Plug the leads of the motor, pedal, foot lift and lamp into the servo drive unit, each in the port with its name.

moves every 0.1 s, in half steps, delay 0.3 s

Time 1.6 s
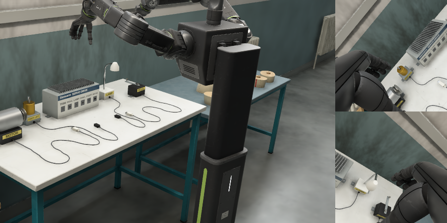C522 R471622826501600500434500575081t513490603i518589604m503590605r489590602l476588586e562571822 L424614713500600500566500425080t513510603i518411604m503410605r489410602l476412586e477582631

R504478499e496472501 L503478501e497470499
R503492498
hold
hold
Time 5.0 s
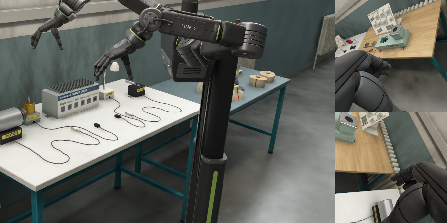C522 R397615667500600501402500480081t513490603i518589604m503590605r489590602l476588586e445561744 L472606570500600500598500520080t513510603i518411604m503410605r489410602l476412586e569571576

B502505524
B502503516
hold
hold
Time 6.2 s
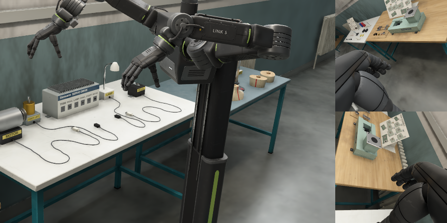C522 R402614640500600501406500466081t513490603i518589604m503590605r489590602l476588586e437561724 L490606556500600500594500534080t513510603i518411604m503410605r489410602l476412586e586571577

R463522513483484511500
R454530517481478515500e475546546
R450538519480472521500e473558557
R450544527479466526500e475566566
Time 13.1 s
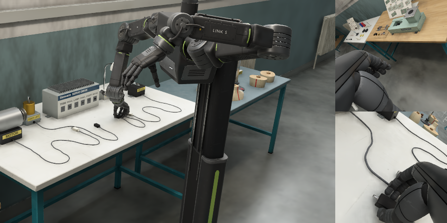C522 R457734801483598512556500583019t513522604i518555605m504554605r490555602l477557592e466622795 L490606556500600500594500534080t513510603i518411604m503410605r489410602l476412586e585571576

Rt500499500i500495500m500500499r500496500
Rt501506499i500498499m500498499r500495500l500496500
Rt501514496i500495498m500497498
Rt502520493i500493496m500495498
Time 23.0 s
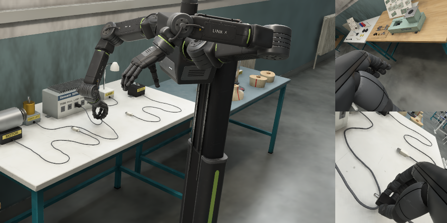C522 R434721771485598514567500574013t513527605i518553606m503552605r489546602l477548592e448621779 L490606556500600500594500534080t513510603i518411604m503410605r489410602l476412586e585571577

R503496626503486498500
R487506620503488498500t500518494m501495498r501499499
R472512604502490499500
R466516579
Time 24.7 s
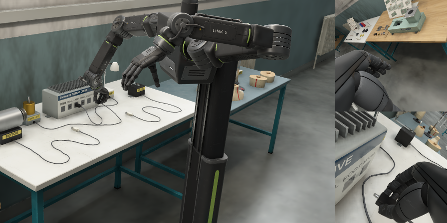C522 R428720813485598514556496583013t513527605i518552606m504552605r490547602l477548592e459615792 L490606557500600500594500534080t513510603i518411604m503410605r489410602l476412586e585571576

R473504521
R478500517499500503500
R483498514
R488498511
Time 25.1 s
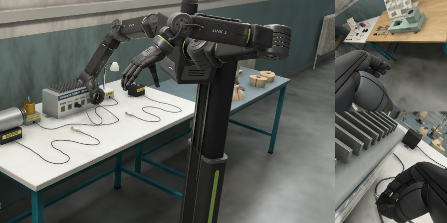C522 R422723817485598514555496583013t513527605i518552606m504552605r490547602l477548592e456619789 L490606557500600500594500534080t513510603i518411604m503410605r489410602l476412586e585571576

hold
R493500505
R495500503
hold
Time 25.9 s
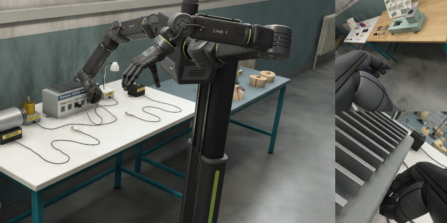C522 R419723819485598514555497583013t512527605i518552606m504552605r490547602l477548592e455620787 L490606556500600500594500534080t513510603i518411604m503410605r489410602l476412586e585571576

R486500507
R484500508
R482500510
R481502511
Rt504518494m500494497
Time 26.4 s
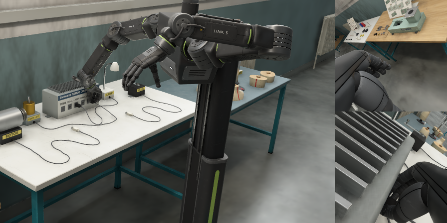C522 R418723820485598514555497583013t511527604i518552606m504553605r489548602l477548592e455621786 L491606556500600500594500534080t513510603i518411604m503410605r489410602l476412586e585571576

hold
hold
hold
R492500503
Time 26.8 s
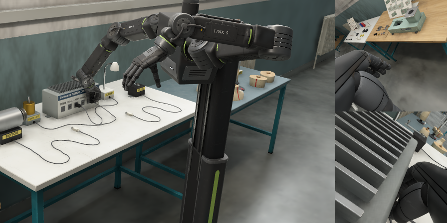C522 R417723820485598514555497583013t511527604i518552606m503553605r489548602l477548592e454622785 L491606556500600500594500534080t513510603i518411604m503410605r489410602l476412586e585571576

R500500500
R503502498
R507500495
hold
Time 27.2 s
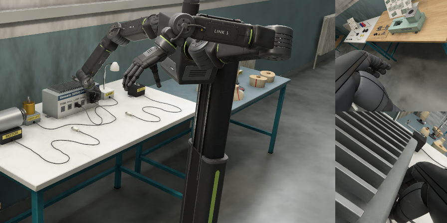C522 R417723820485598514555497583013t511527604i518552606m503553605r489547602l477548592e454622785 L491606556500600500594500534080t513510603i518411604m503410605r489410602l476412586e585571576

Rt501518493m500495498r500499500
R503500498
hold
hold
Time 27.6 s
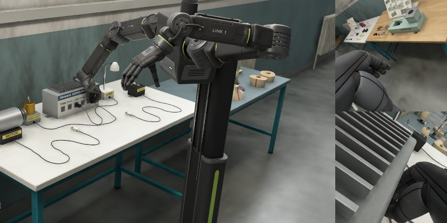C522 R418723820484598514555497583013t513527605i518552606m503552605r490547602l477548592e455621787 L490606557500600500594500534080t513510603i518411604m503410605r489410602l476412586e585571576

R504498499t500514495i499491497m500496499
R504492499t500505499i500497499m500499500r500499500
R511474498t500499500i500501500m500501500r500501500l500501500
R525458495t500499500i500501500m500501500r500502500l500502500
R558456489t500499500i500502500m500502500r500503500l500503500
R588470484t500496500i500504500m500504500r500507500l500506500
R610488481498504501500t500491500i500508500m500509500r500511500l500514500
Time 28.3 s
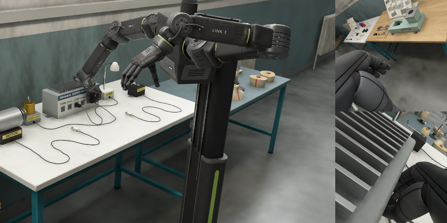C522 R418722820484598514555497583015t513526605i518554606m503553605r490547602l477548592e455619788 L490606557500600500594500534080t513510603i518411604m503410605r489410602l476412586e585571577

R617500481497506499500m500507500l499512500
R620510481497508499500r500509500l500509499
R620516481497506499500r500505500
R617520481497506499500
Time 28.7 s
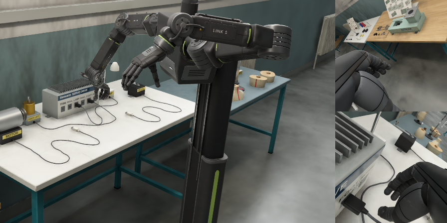C522 R431716817484598514555497583022t513522605i518557606m503557605r490554602l477555592e464611796 L490606556500600500594500534080t513510603i518411604m503410605r489410602l476412586e585571576

R617524481497506499500
R613526481497508502500
R609526482
R591522484497506499500
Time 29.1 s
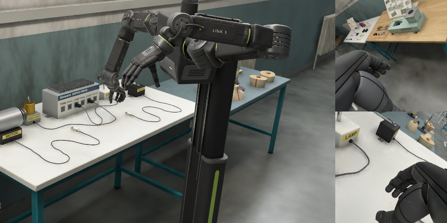C522 R452719813484598514559498581032t513517604i518562606m503562605r490562602l477564591e470609801 L490606557500600500594500534080t513510603i518411604m503410605r489410602l476412586e585571576

R571518488
R543510492
R519504496
hold
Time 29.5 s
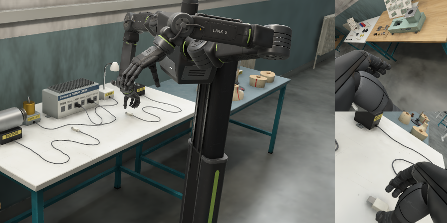C522 R471723809483598513562500579032t513517604i518562606m503562605r490563602l477564591e472610801 L490606557500600500594500534080t513510603i518411604m503410605r489410602l476412586e585571576

hold
hold
R490512510
R480524516
R474534518
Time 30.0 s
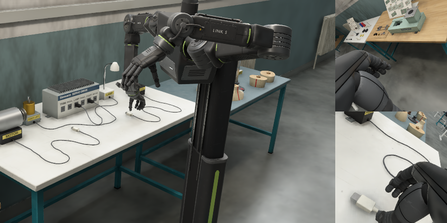C522 R477725808484598513562500578032t513517604i518562606m503562605r490563602l477564591e472612801 L490606557500600500594500534080t513510603i518411604m503410605r489410602l476412586e585571576

R475536517499500503500
R483532511
R493526507
R498516501
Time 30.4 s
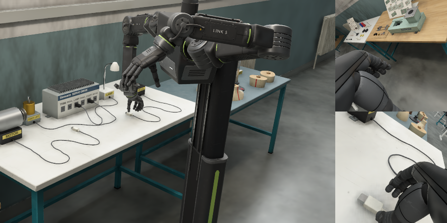C522 R474728811484598513562500578032t513517604i518562606m503562605r490563602l477564591e470614799 L490606557500600500594500534080t513510603i518411604m503410605r489410602l476412586e585571576

hold
hold
hold
Rt500506500i500493500m500495500r500495500l500494500
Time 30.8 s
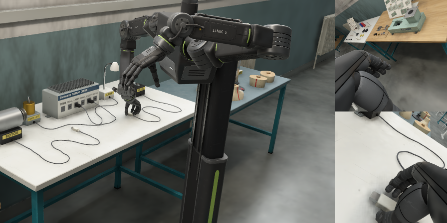C522 R471734812483598513562501578032t513517604i518562606m503562605r490563602l477564591e467619797 L490606557500600500594500534080t513510603i518411604m503410605r489410602l476412586e585571576

hold
Ri500493500m500495500r500495500l500494500
Rt500505500i500493499m500495500r500494500l500495500
Rt500504500i500493500m500495500r500495500l500495500
Rt500504500i500494500m500495500r500494500l500495500
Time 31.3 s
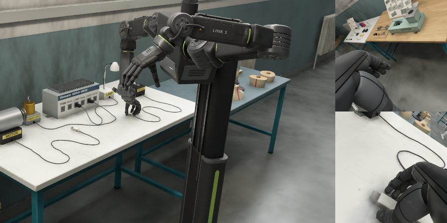C522 R471734812483598513562501578025t513521605i518557606m503559605r490559602l477560591e467619797 L490606557500600500594500534080t513510603i518411604m503410605r489410602l476412586e585571576

Rt500499500i499500500m500495500r500494500l500495500
Rm500495500r500495500l500496500
Rt500507498i499494498m500499499r500493500l500494500
Rt501515496i500490498m501499499
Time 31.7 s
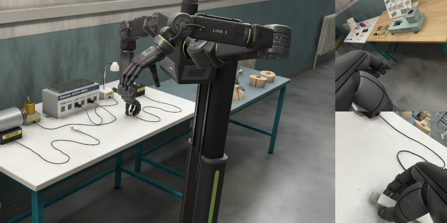C522 R471734812483598513562501578016t513524605i518552606m503553605r490553602l477554591e467619797 L490606557500600500594500534080t513510603i518411604m503410605r489410602l476412586e585571576

Rt502521493i500488496m501498498
Ri500488496m500496498r500497499
R501486502m500496498r500496498l500499500
R499460503t501519494
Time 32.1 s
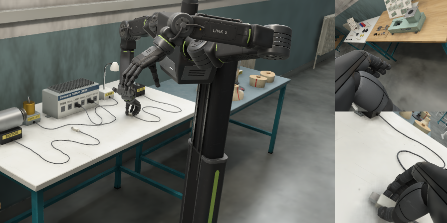C522 R471734812483598513562501578014t513524605i517550606m503552605r489546603l476548592e467619797 L490606557500600500594500534080t513510603i518411604m503410605r489410602l476412586e585571576

R487432495502500499500i498487496
R465416480502498499500m500495498r501497499
R441422463502496499500
R417448445502496499500
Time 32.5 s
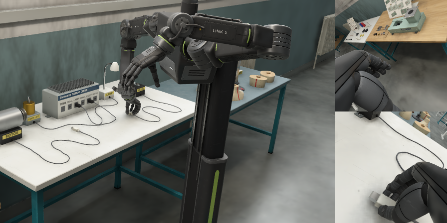C522 R471731812483598513562501578013t513525604i519550606m503551605r489545602l477546591e469616798 L490606557500600500594500534080t513510603i518411604m503410605r489410602l476412586e585571576

R402474434502496499500
R393488428502496499500
R392494426502494499500
R393494425502494499500
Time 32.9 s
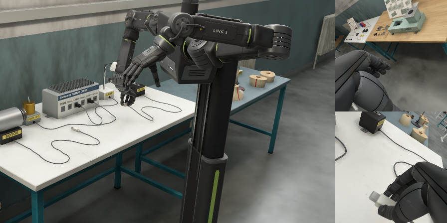C522 R462718807484598513561499579013t513525604i517551607m503551605r490545602l477546591e472608802 L491606557500600500594500534080t513510603i518411604m503410605r489410602l476412586e585571576

R394496427502494499500
R394498430502496499500e435530440
R390504442502496499500e427522429
R385510460503496501500e427518421
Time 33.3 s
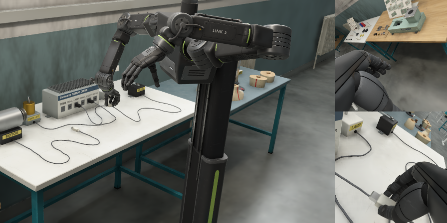C522 R440716792485598514558497581013t513525604i517551607m503551605r490545602l477546591e461614794 L490606557500600500594500534080t513510603i518411604m503410605r489410602l476412586e585571576

R394514480503496501500
R413516494
R445512501
R473506504
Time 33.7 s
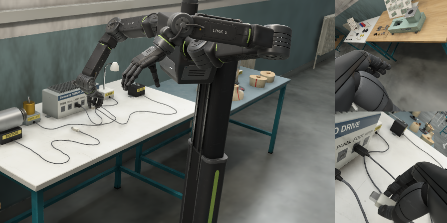C522 R422717784486598515556496582013t513525604i517551607m503551605r490545602l477546591e451617784 L490606556500600500594500534080t513510603i518411604m503410605r489410602l476412586e585571576

hold
hold
hold
R503500501
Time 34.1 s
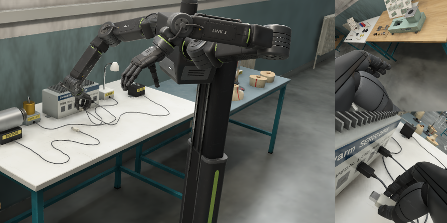C522 R410719783486598515556495583013t513525604i517551607m503551605r490545602l477546591e446621776 L490606556500600500594500534080t513510603i518411604m503410605r489410602l476412586e586571577

hold
hold
R504500502
hold
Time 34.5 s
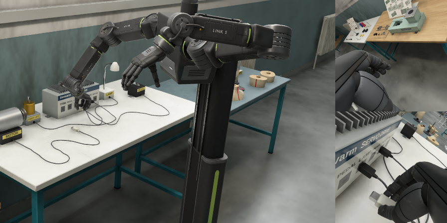C522 R410719783485598515555495583013t513525604i517551607m503551605r490545602l477546591e446621776 L490606556500600500594500534080t513510603i518411604m503410605r489410602l476412586e585571577

hold
hold
R491504511501500502500
R477510520502500503500
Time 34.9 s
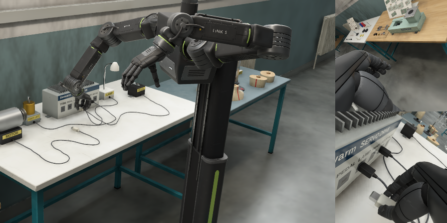C522 R410720783485598515555495583013t513525604i517551607m503551605r490545602l477546591e446621776 L490606556500600500594500534080t513510603i518411604m503410605r489410602l476412586e585571577

R468514527
R461514529502500503500
R463510528
R468504524502500503500
R475500520
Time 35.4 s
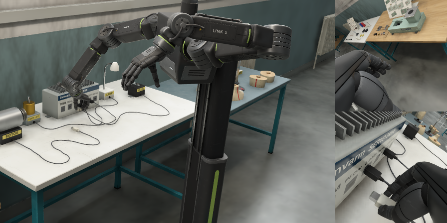C522 R405722786484597516556495583013t513525604i517551607m503551605r490545602l477546591e445624773 L490606556500600500594500534080t513510603i518411604m503410605r489410602l476412586e585571577

R483498514
R491498508
R496498505500500500500
hold
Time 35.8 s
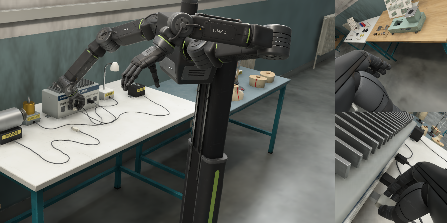C522 R400723790483597517556495583013t513525604i517551607m503551605r490545602l477546591e444627770 L490606556500600500594500534080t513510603i518411604m503410605r489410602l476412586e585571577

hold
Rt502520494i500486495l500499500
R498500504
R496500505
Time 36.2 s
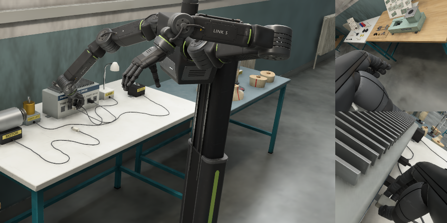C522 R399722791483597517556495583013t513525605i517550607m503551605r490545602l477546591e444627769 L491606556500600500594500534080t513510603i518411604m503410605r489410602l476412586e585571576

R493500507
R491500508
R488500508
R487500509t504520493
